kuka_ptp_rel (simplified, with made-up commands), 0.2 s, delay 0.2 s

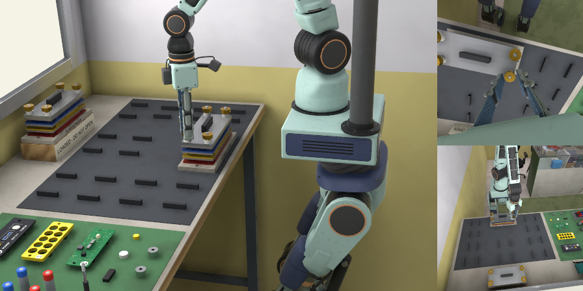R joints -39 13 -26 132 9 37 -22, 361 90 110, 0 0 -100, -48 87 0, 35. Torso joints 393. Base. Camera -194 1584 776, 27 -87 -41, -96 -28 -5

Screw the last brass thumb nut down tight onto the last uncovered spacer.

PTP_REL {A1 4.30, A2 -0.33, A3 4.68, A4 0.06, A5 -1.66, A6 -0.15, A7 -22.43}
